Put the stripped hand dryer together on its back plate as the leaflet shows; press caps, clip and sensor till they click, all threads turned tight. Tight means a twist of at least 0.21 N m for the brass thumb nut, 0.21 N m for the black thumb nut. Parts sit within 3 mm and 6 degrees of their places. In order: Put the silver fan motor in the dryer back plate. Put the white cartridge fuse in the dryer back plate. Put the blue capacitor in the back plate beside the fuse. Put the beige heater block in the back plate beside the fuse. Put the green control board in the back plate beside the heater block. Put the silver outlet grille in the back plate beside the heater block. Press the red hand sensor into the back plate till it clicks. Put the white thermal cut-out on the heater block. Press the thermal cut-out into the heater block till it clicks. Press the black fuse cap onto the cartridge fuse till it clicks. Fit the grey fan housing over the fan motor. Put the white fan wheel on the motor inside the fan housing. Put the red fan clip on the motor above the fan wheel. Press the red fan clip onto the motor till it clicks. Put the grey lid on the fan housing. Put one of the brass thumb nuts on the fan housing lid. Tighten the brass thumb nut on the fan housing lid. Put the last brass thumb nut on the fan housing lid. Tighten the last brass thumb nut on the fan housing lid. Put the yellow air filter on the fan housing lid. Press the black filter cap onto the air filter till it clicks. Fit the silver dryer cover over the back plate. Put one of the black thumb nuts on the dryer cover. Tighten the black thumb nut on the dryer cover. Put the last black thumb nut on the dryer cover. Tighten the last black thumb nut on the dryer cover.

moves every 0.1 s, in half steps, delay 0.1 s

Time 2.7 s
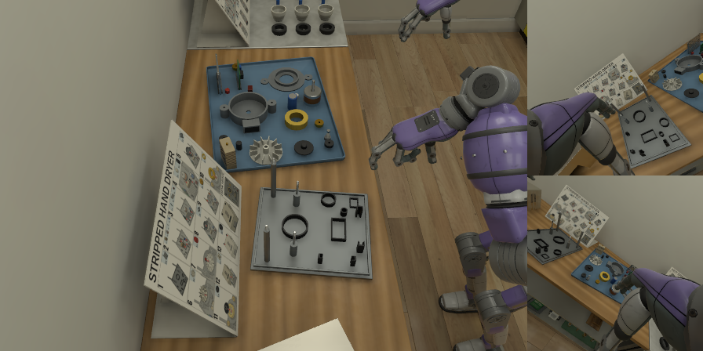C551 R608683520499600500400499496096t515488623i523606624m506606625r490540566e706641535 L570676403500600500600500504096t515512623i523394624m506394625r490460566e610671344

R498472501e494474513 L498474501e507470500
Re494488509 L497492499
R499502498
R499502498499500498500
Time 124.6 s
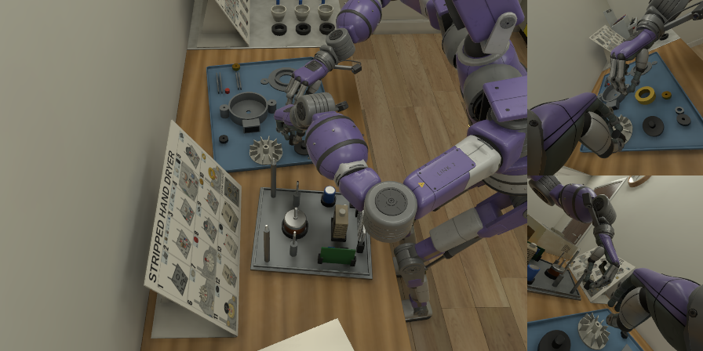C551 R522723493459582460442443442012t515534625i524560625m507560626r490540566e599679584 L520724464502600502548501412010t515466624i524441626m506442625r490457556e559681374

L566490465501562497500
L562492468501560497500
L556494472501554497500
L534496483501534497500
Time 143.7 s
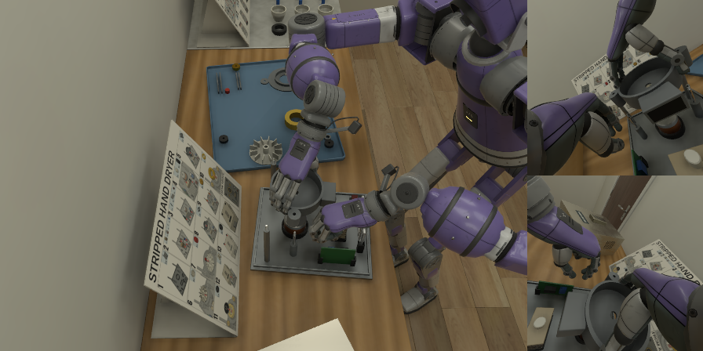C551 R520716412499600501444500417096t516482619i521614619m504615621r487610620e528676507 L534723387474597498596526511012t515467624i523440625m506440626r490460566e633687350

R499526503i498485505m503491502r501493502
R498506501
hold
hold
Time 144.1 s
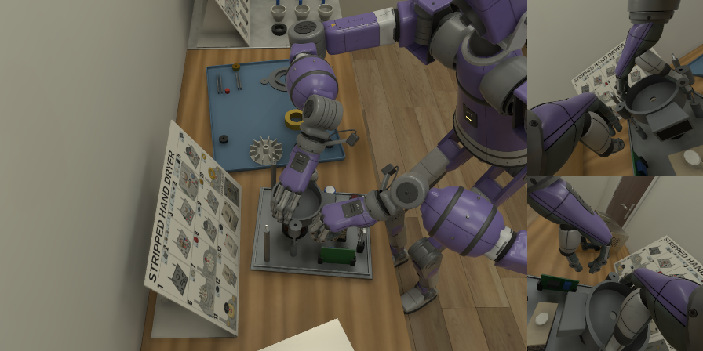C551 R520723411499600500445499417096t516482619i521614619m504615621r487610620e528680507 L533723388474597498596526511012t515467624i523440625m506440626r490460566e633687350

Rt497521505
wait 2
R499500503498500497500
R499502503495500496500
R499502503494500494500r500492503
R499502503494500494500
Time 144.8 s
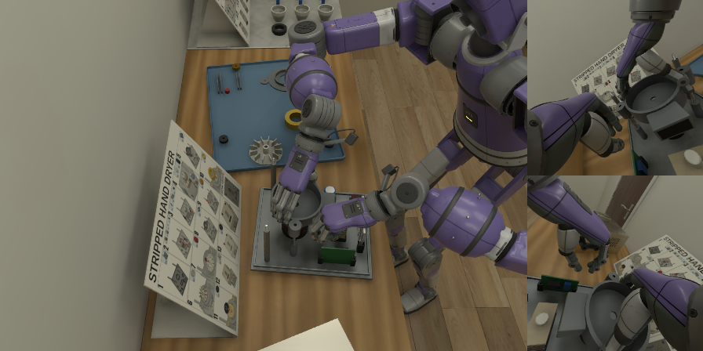C551 R520723411501600498445499417096t515482619i521614619m504615621r487610620e528681508 L534723388474597498596526511012t515467624i523440625m506440626r490460566e633687350

R498504501494500494500
R500506500r501494502
R500506500498500497500
R500506500
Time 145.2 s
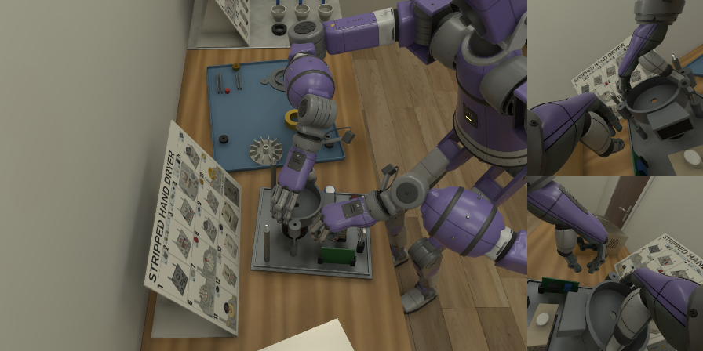C551 R520724411504600494444498417096t515482619i521614619m504615621r487610620e529682510 L533723388474597498596526511012t515467624i523440625m506440626r490460566e633687350

R500506500
R500506500t498521505i497486504m502491501
hold
R501502502
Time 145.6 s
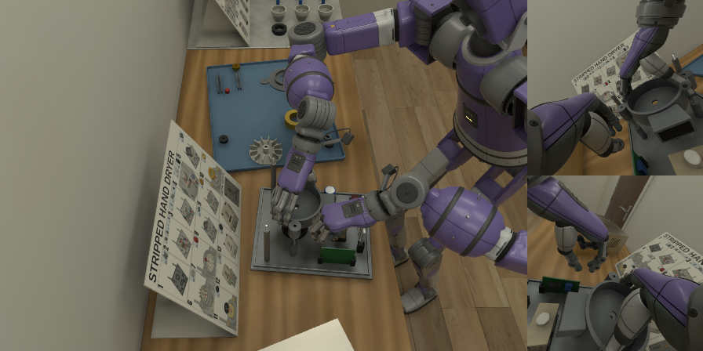C551 R520725411505600494444498417096t516482619i521614619m504615621r487610620e529683510 L534723388474597498596526511012t515467624i523440625m506440626r490460566e633687350

hold
hold
hold
R500508500
R500518500
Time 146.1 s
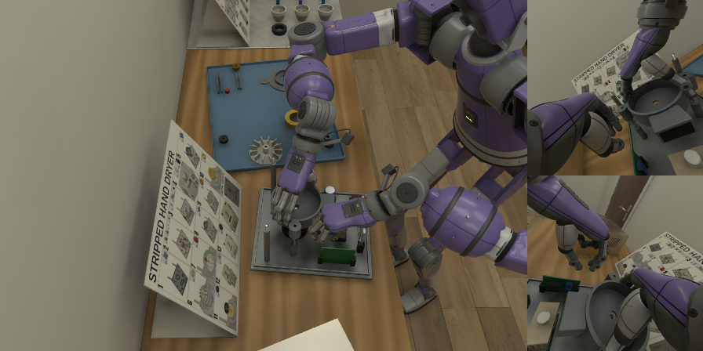C551 R520726412505600494444498417096t516482619i521613619m504615620r487610620e529683511 L533723388474597498596526511012t515467624i523440625m506440626r490460566e633687350

R500526500t498520505r500493502
R499524498
R500522500e500504500
R500522500
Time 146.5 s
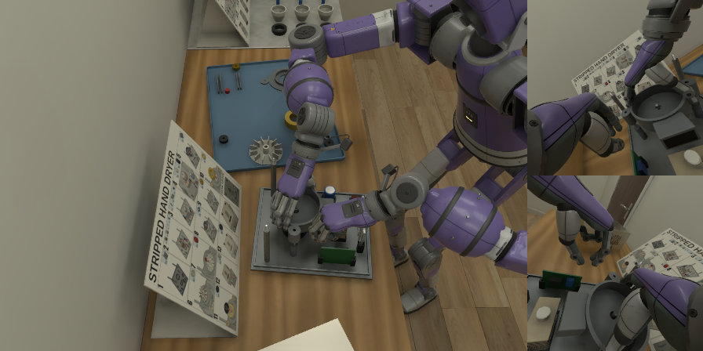C551 R520731411505600494444498417096t516482619i521613619m504615620r487610620e529686511 L533723388474597498596526511012t515467624i523440625m506440626r490460566e633687350

R500522500
R500522500
R500520500r501492502
R500512500
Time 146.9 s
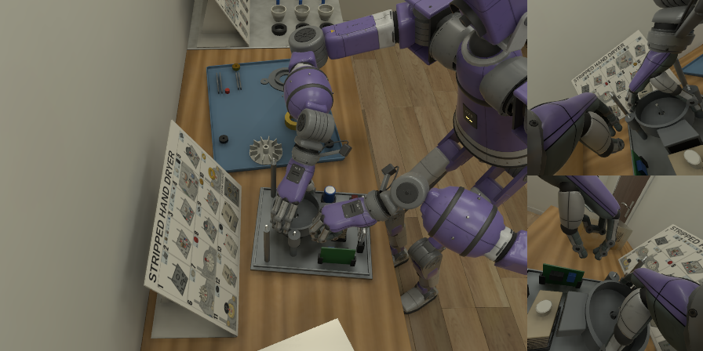C551 R520735411505600494445498417096t516482619i521613619m504615620r487610620e530687511 L534723388474597498596526511012t515467624i523440625m506440626r490460566e633687350

R500506500
hold
Rr501491503
hold
Rt498515504i498490503m502493501r501493502
R500502500500500500500t499505501i499497501m501498500r500498501
Rt500499500i500501500m500501500r500500499
Rt500498499i500501499m500501499r500501499
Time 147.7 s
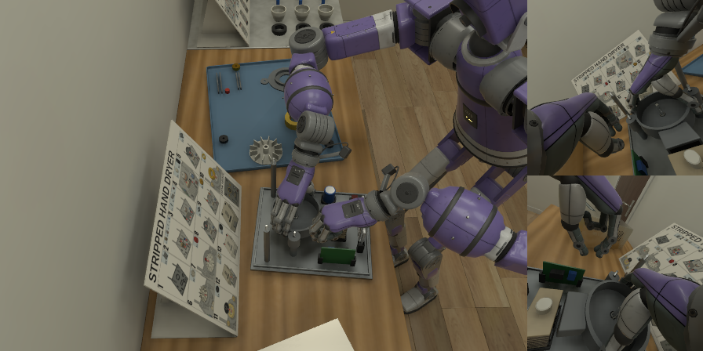C551 R520736411505600494444498417096t516482619i521614619m504615620r487610620e530688510 L534723388474597498596526511012t515467624i523440625m506440626r490460566e633687350

Rt499498499i500501499m500501499r500501499
Rt499498499i499501499m500502498r500502499
Rt499495496i499505496m500505496r500506496
Rt500494495i500506495r500510493
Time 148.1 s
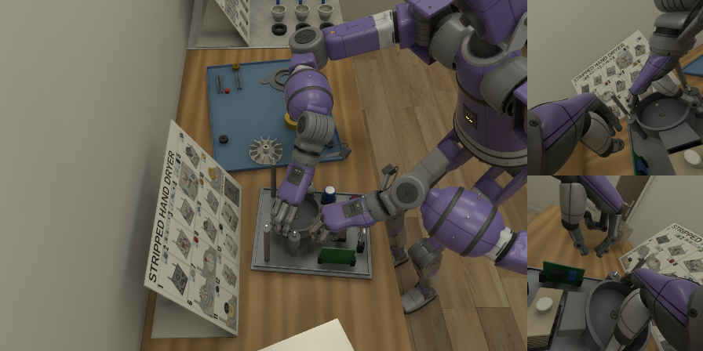C551 R520737411505600494445498417096t516479618i521616617m504617619r487612619e530688510 L534723388474597498596526511012t515467624i523440625m506440626r490460566e633687350

Rt500495496i500505497m500503498
Ri500501500
R500496500t501499499r501501499
R500472500
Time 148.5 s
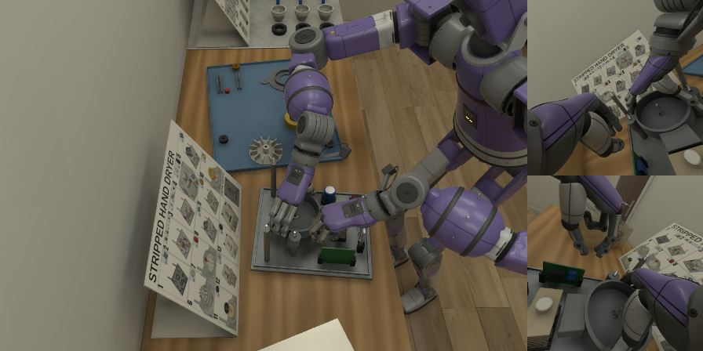C551 R520737411505600494444498417096t514473614i521622613m504622616r487622612e530688510 L534723388474597498596526511012t515467624i523440625m506440626r490460566e633687350

R500446500t501500500
R500432500
R501440502
R500460500
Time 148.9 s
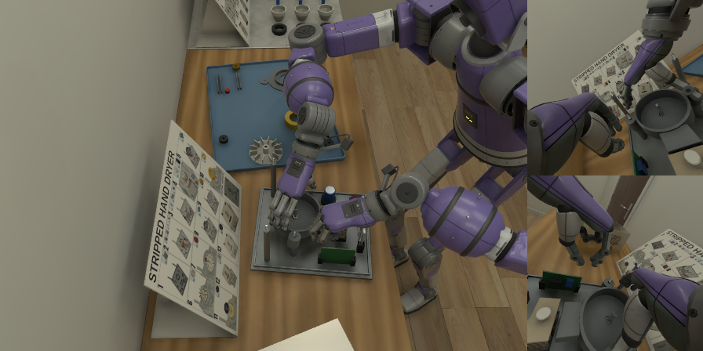C551 R520728411505600494444498417096t514473614i521621614m504622616r488622612e529684510 L534723388474597498596526511012t515467624i523440625m506440626r490460566e633687350

hold
R500498500
hold
hold
Rt500501501i501498502m500499501r500499501
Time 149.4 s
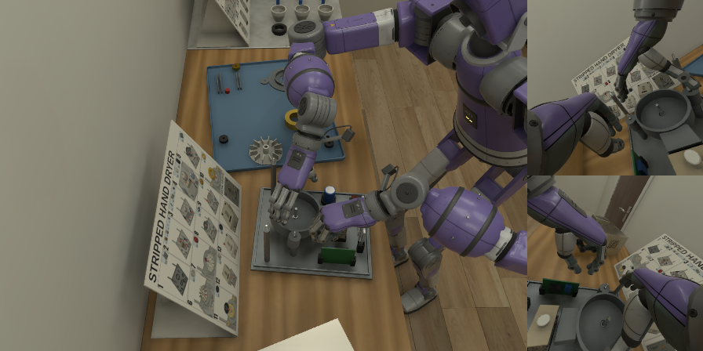C551 R520723412505600494444498417096t515474614i521621614m504622616r488622612e528682510 L534723388474597498596526511012t515467624i523440625m506440626r490460566e633687350

Rt501505504i502493506m501495504r499482504
Rt501510507i502490508m502490507r500437495
Rt500512507i502489507m502487508r502425468
Rt501510505i501490505m501490506r503446451
Rt500506503
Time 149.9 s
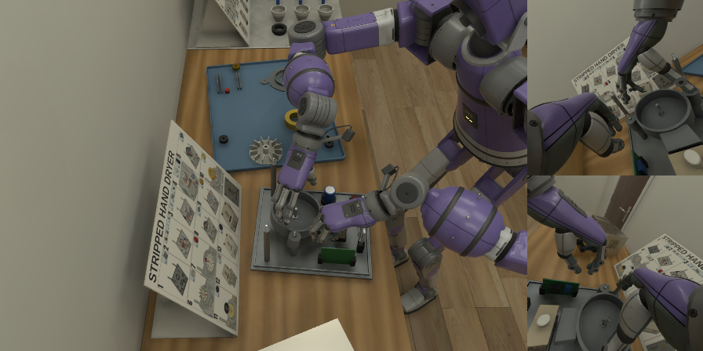C551 R520723412505600494444498417096t515480620i523614621m505615621r487576614e528682510 L534723388474597498596526511012t515467624i523440625m506440626r490460566e633687350

Rt500502501i500497501r501496486
Rr500499495
R498500501t500502501i500499501m500497500r500500497
R490494514500502500500e499488513
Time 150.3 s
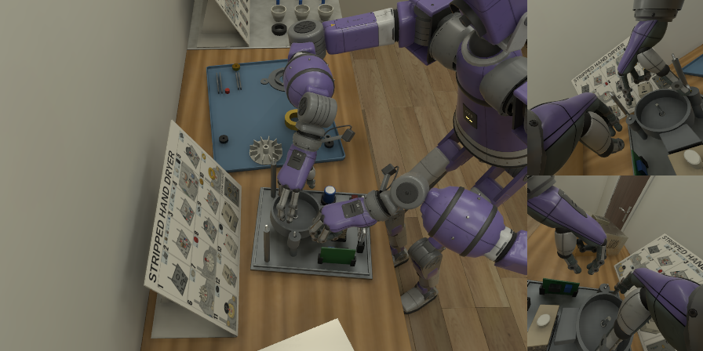C551 R520723412505600494444498417096t515488623i523604625m506607625r490540569e528682510 L534723388474597498596526511012t515467624i523440625m506440626r490460566e633687350

R479488530501506502500t500502501i500498501
R473484543501508502500t500503501i500497501m500497500
R474484545501508502500t500508502i500493501m500495500r500500498
R473482543500508500500t500504501i500497500r500500499
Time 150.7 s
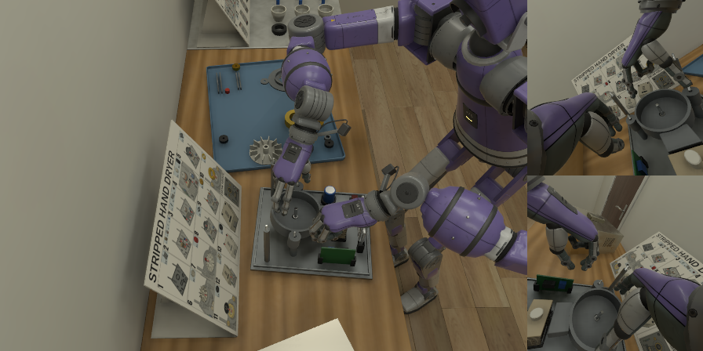C551 R517721417504600494442498419096t515490624i523602625m506604625r490540566e528680515 L534723388474597498596526511012t515467624i523440625m506440626r490460566e633687350

R471482544502510499500t500505501m500498500
R471486547503510501500t500513501i500496501m500494500r500500498
R475486547503510501500t499502499i500496500m500495500r500500501
R477488546501508502500t499499499m500495500
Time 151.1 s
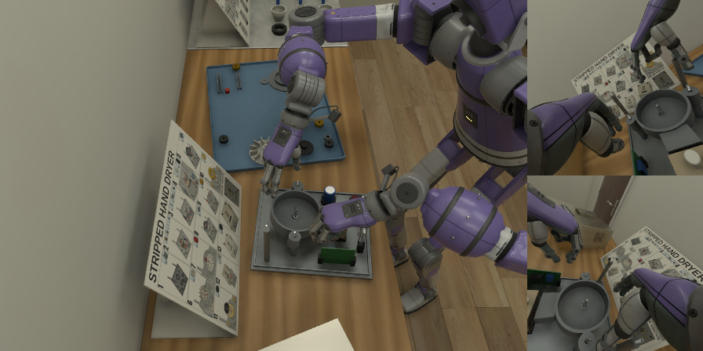C551 R511718426504600495437498423084t516499626i523598626m506598625r490540565e529678523 L534723388474597498596526511012t515467624i523440625m506440626r490460566e633687350

R477488543501508502500t500498499m501495500
R478490544503508501500t500502499i500498499e507486533
R478490544503510501500i500497500m500495500e507484533
R480492546502510499500t500503500i500496500
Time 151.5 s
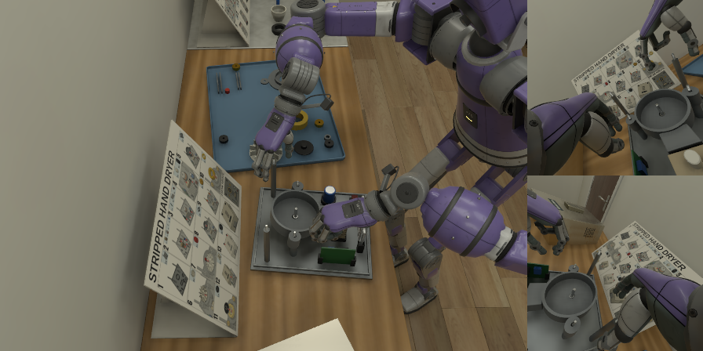C551 R506715435502600496432498427076t515501625i523594626m507591625r490540566e530676530 L534723388474597498596526511012t515467624i523440625m506440626r490460566e633687350

R481494545502508499500t500504500
R483494544501508502500t500513500i500493500m500494499r500500498
R484498546501508502500t500504500i500497500m500495500r501500500
R487500546503510501500t500504500i500496500m500495500r500500501
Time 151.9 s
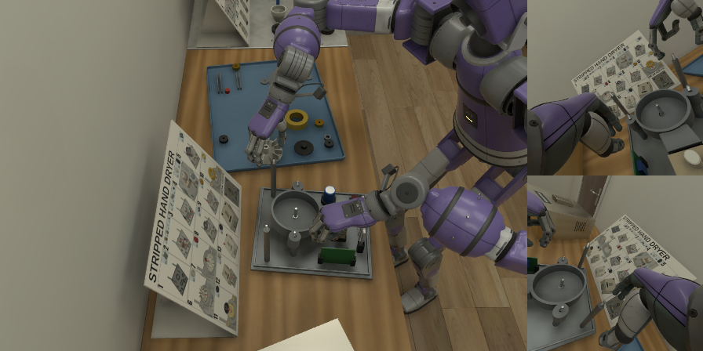C551 R502714444502600496428499431066t515507624i523588626m506587625r490540566e532675537 L534723388474597498596526511012t515467624i523440625m506440626r490460566e633687350

R488500545503510501500t500503500i500496500m500495501r500500501
R491504546503508501500
R493506545500508500500t500504500i500496500m500495500
R496508545500508500500t500504500i501495500
